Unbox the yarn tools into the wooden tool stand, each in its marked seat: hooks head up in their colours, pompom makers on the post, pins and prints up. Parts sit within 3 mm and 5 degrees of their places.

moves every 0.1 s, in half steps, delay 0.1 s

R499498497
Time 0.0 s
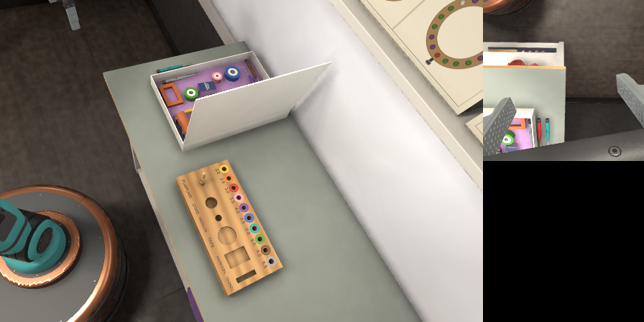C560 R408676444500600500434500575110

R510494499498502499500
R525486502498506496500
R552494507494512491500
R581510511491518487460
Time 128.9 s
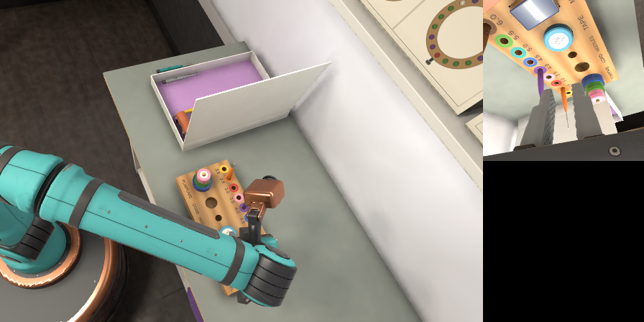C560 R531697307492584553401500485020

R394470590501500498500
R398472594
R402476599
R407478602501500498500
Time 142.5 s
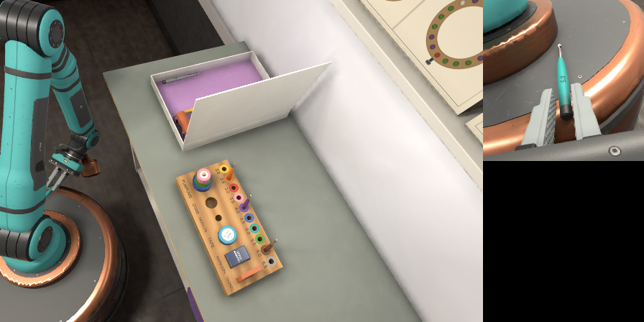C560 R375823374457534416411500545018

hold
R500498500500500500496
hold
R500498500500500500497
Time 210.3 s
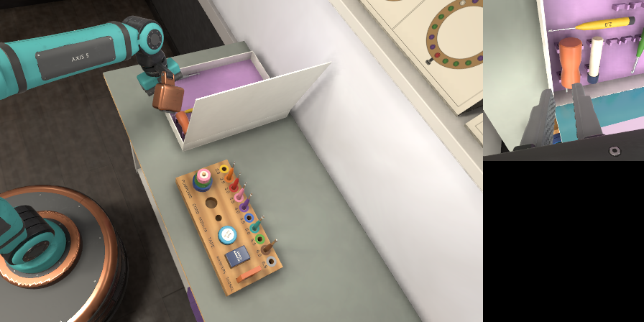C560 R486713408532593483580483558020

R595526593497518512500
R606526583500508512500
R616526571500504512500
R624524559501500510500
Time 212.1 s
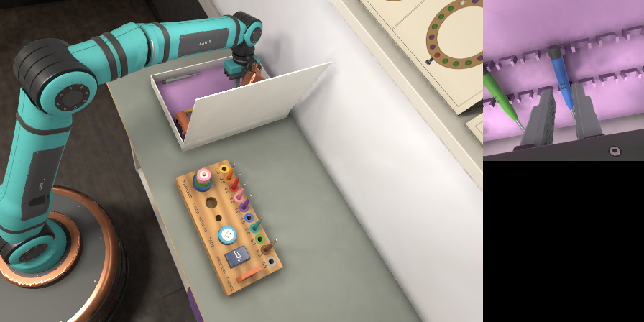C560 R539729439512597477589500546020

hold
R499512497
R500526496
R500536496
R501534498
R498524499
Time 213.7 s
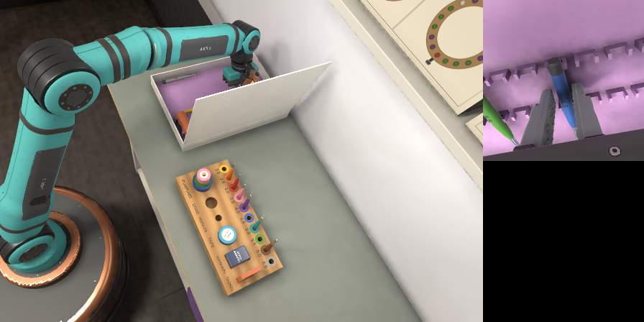C560 R539737438512597477589500546017

R500496500500500500496
hold
R498496499500500500497
hold
R498486499500500500497
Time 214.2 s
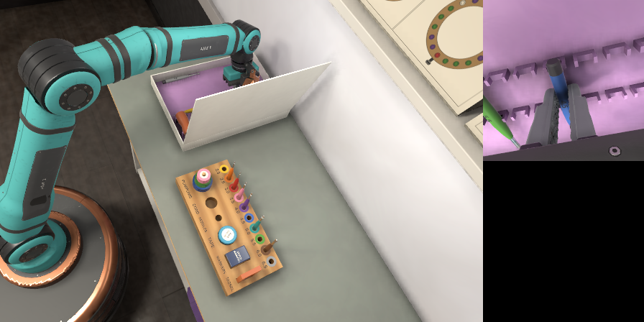C560 R540736438512597477589500546012

R498466499500500500497
R479448489500498500497
R446442473496496502500
R412446456495494504500
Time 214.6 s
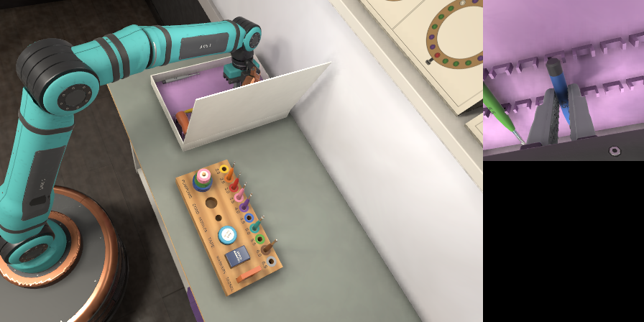C560 R539733438512597477589500546012

R388458446493494503500
R376470439493492503500
R370478437495492504500
R369484434495492504500
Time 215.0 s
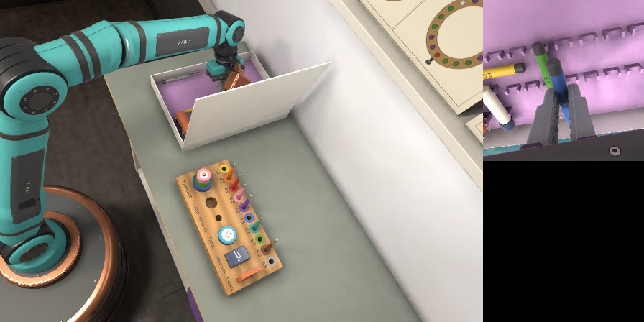C560 R522725430511596474587503549012

R369488434498492503500
R368492432499492502500
R371496431502492501500
R371502431502492501500
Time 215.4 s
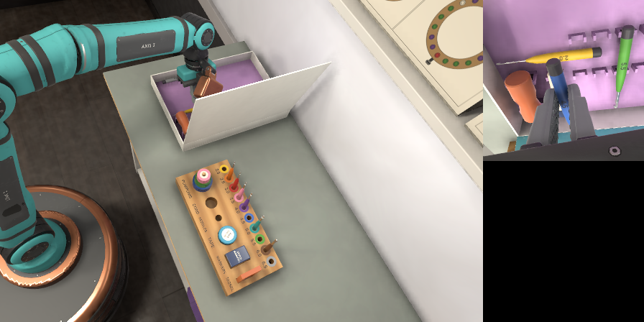C560 R501723419511596473584505553012

R373508432503492499500
R375518431503492499500
R381528430506492499500
R397544438507492497500
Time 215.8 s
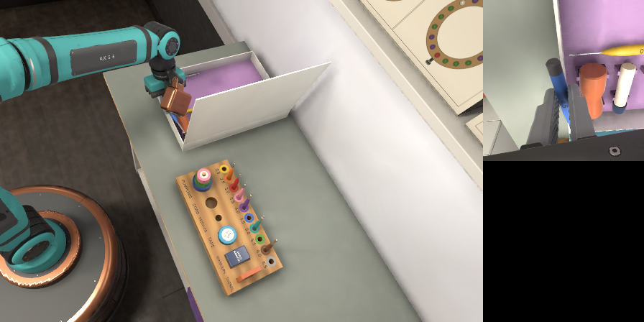C560 R479725407513596475582504558012

R422560451507494497500
R450566466
R476562482
R490544494502500501500
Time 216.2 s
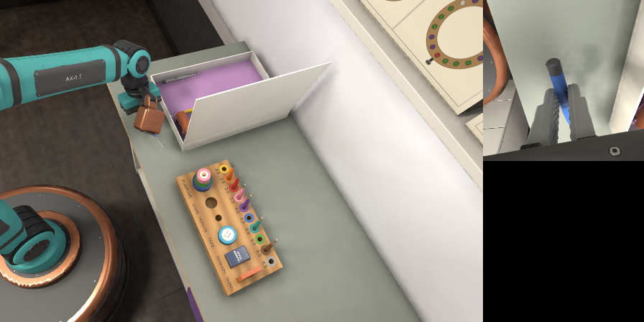C560 R465734398516596479579500561012

R497522498
hold
hold
R498498499
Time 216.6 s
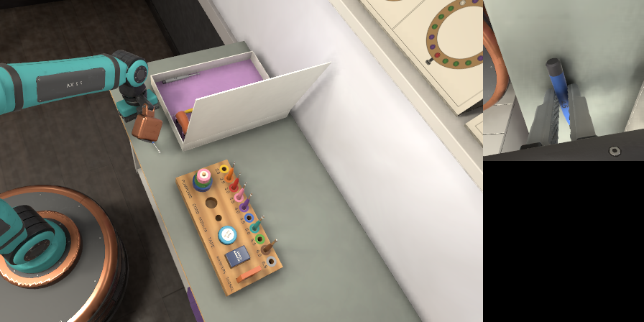C560 R464740397516597480579500561012

hold
R498498499500500500508
hold
hold
hold
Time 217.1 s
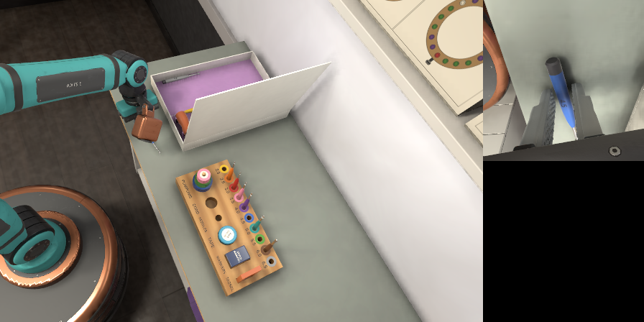C560 R464740397515597480579500561020

R499498497502500501500
R500500496512500507500
R501500494523502517500
R504500493531502522500
R503498495536500525500
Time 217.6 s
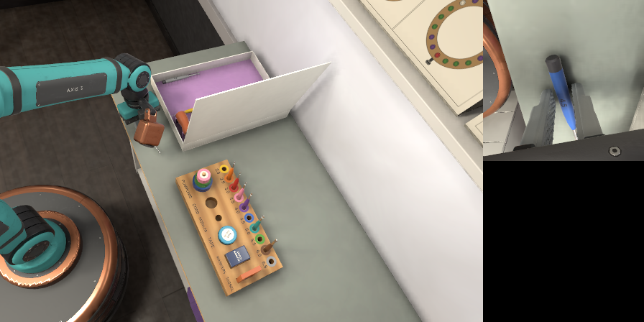C560 R464740396510599487580500560020

R503498495536500525500
R503496495536500525500
R504494493535500527500
R503494495535500527500
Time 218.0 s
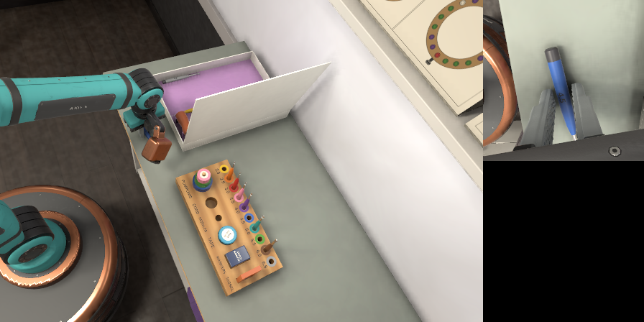C560 R465740396494600508580500560020

R499494497536500525500
R496494502536500525500
R496494502536500525500
R498496503535500524500
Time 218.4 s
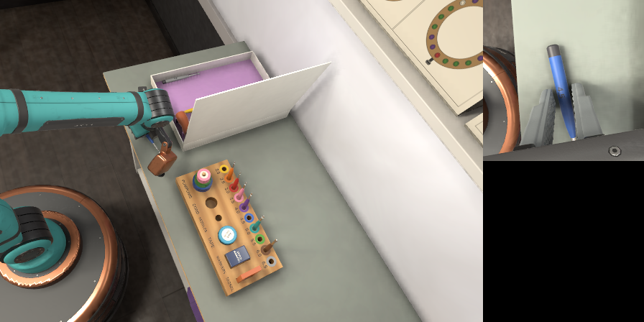C560 R465739396479594528580500560020

R497498501524500518500
R498498499
hold
hold
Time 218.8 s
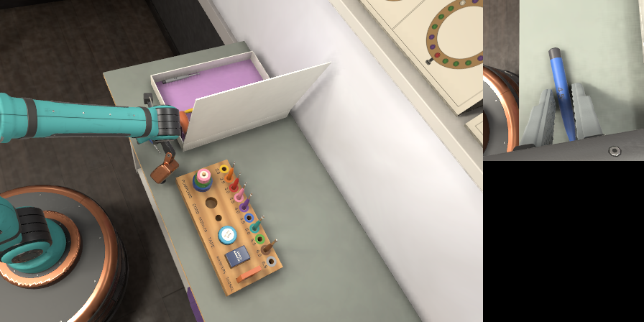C560 R465739396470587540580500560020

hold
R500498500500500500496
hold
R498498499500500500496
hold
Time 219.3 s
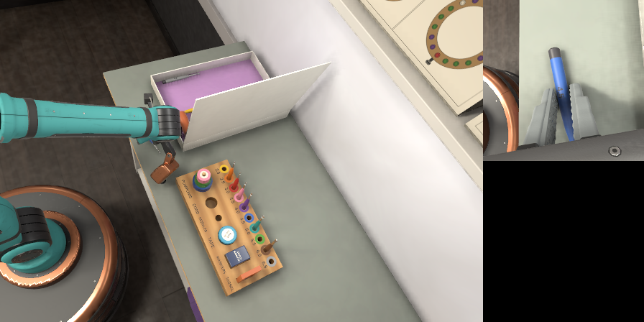C560 R465739396470587540580500560016

R498498499500500500497
hold
R500498500500500500497
R498498499500500500497
R498498499500500500497
hold
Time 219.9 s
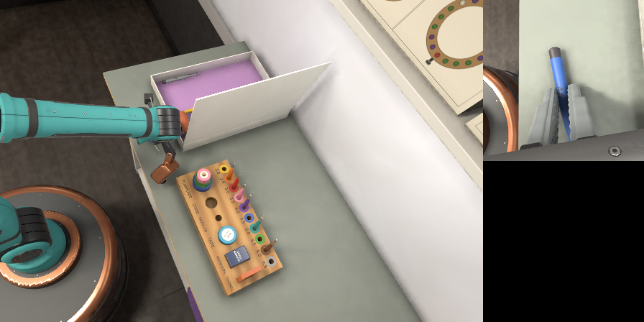C560 R465739396470587540580500560012

hold
R498478499
R499460497500500496500
R505444489504494486500
R511442474506486475500
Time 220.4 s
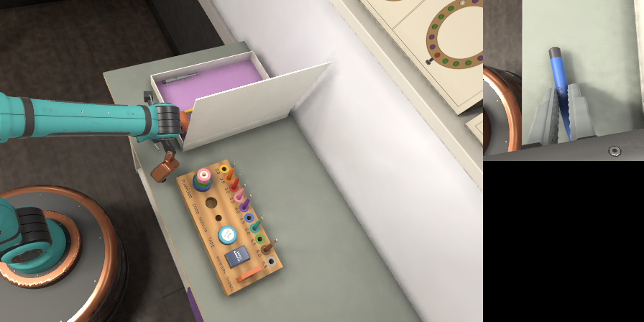C560 R465736396471587540580499560012

R520446456507482467500
R529450443506478461500
R536454431505478458500
R541460424503478457500
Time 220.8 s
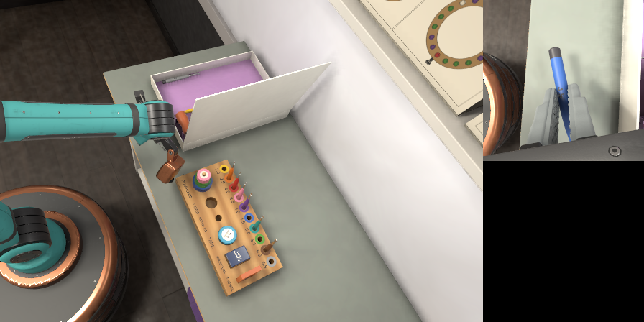C560 R469727388483590541571482568012

R545464417503478457500
R549468415500478458500
R552472413500478458500
R554474411499478457500
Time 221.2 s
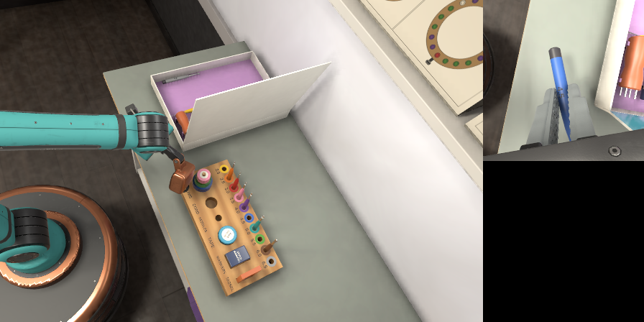C560 R477721375500591542554465576012

R556476410497478456500
R558478411496478457500
R562480412494478456500
R566484414493478458500
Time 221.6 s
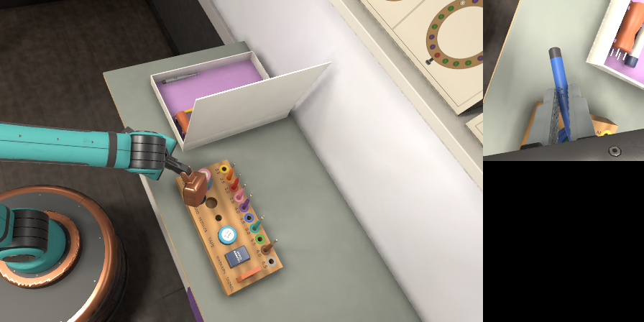C560 R487717360516589543534455582012

R566486417492478457500
R570488419492478457500
R572488423492480457500
R574490424490480456500
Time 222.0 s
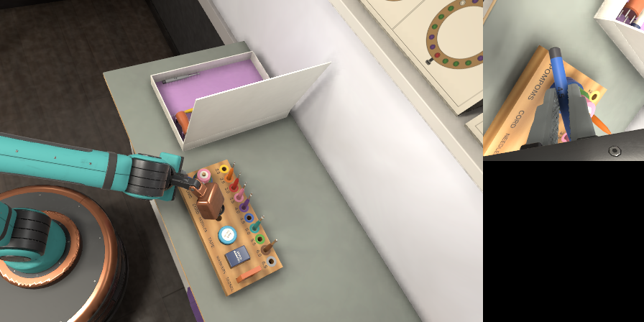C560 R498715347532585543510452587012

R575490429487480457500
R577492433487482457500
R580494439486482458500
R582496445486482458500
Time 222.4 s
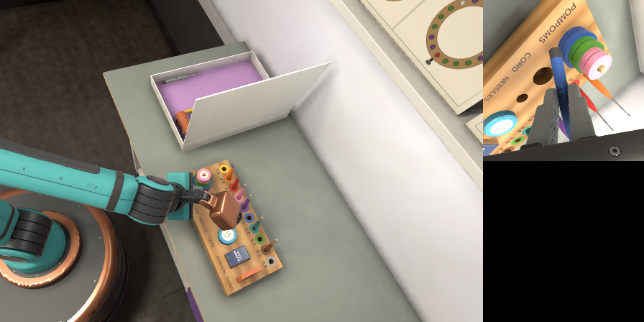C560 R511713335547577542488458590012

R583496451484482457500
R583498458483484456500
R585498466482486458500
R586500476482486458500
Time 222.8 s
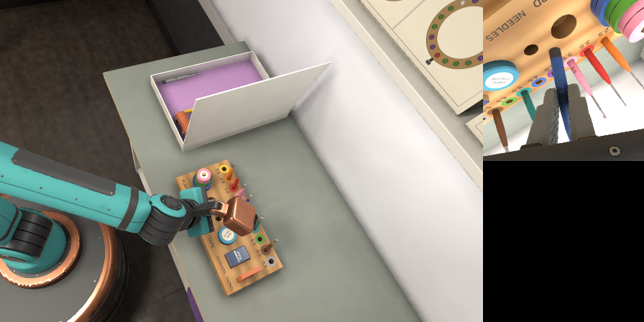C560 R526713327561568542470471591012

R586504488482486458500
R583508495482488461500
R572510505482490465500
R557512510486492470500
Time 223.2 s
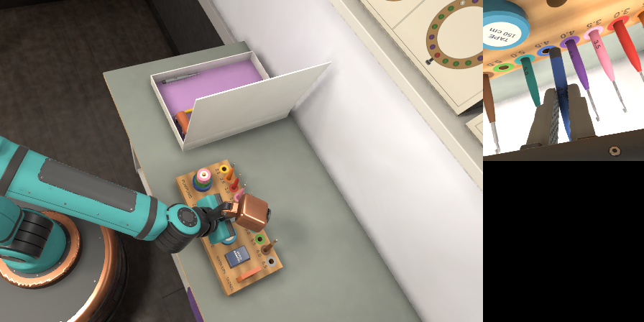C560 R540714326572556540458490590012

R538518512489494479500
R522522509
R511518505
R503510502
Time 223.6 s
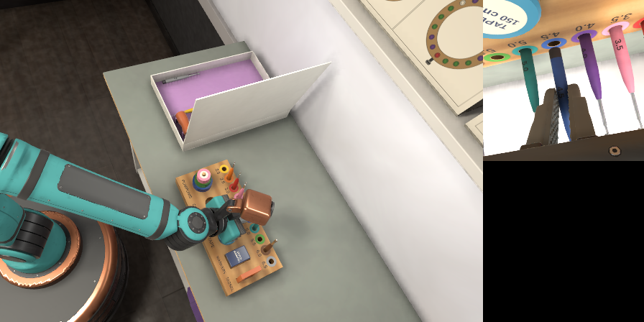C560 R547718327577551540454500589012

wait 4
R497496501
hold
hold
R496496502
R498498503501500498500
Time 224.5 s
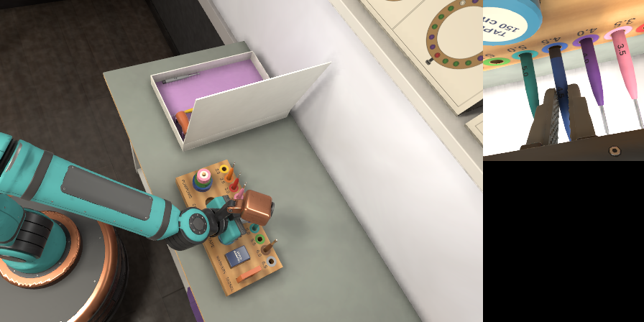C560 R548719328577550540454500589012

R498500503
R499504502
R497508501
R497510501
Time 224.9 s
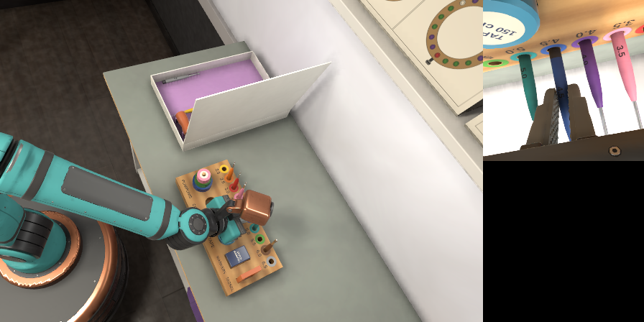C560 R548719328577550540454500589012

R497510501
R497510501
R497510501
R497512501
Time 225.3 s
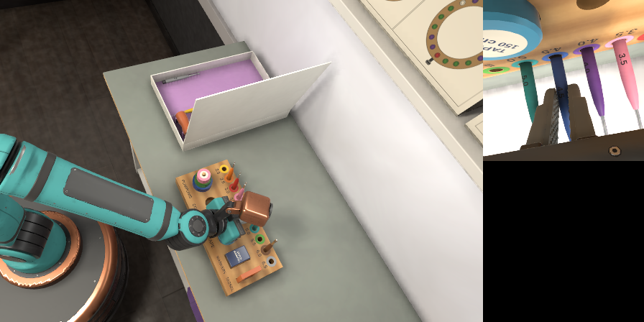C560 R548721328577550540454500589012

R497512501
R497512501
R497510501
R497510501
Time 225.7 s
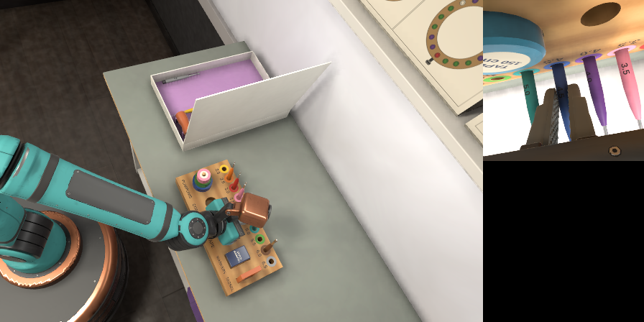C560 R548724328577550540454500589012

R497510501
R497510501
R497508501
hold
